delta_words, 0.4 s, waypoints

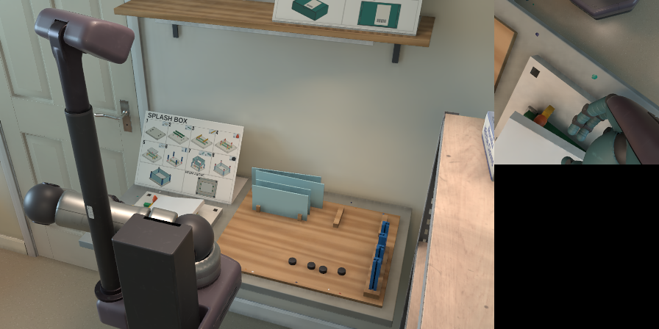R -316 1112 1425, 47 27 84, 3 95 -32, 27, tips 15 26 124, 23 68 125, 6 68 126, -10 40 66, -21 39 59. Base. Camera 1202, 0 53 85, 100 1 0

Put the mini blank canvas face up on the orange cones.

R right 14 down 13 away 24 tipaway 0 open 1t500500500i500500500r500500500l500500500
